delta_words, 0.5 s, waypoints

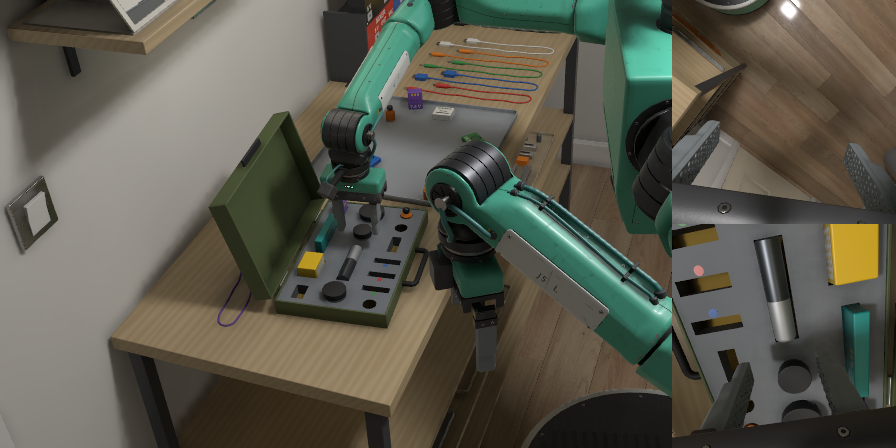R -62 1036 1419, 1 100 4, -95 0 30, 56. L 86 775 838, 1 100 0, 14 0 -99, 110. Base. Camera 1118, -6 59 81, 99 10 0

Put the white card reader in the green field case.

R right 67 up 1 away 172 tipaway 14 cw 1 tipright 5 L away 1 tipaway 0 B500500500
